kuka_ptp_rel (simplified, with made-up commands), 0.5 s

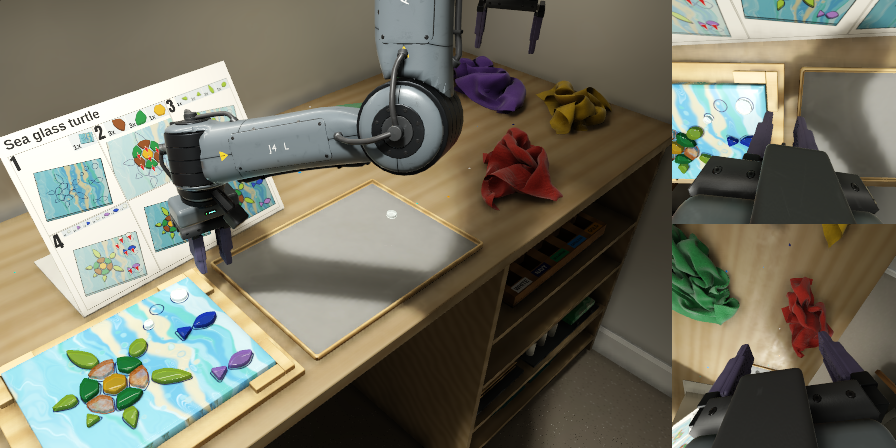R joints -50 -1 4 142 49 -92 17, 130 -320 255, 0 0 -100, -94 -34 0, 94. L joints -18 11 18 92 -51 -70 15, 281 364 76, 0 0 -100, -35 -94 0, 31. Torso joints 761. Base. Camera -329 829 708, 49 -63 -61, -79 -61 -1

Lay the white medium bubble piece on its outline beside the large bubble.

L: PTP_REL {A1 -7.20, A2 1.85, A3 -18.71, A4 8.77, A5 16.07, A6 -1.21, A7 4.49}
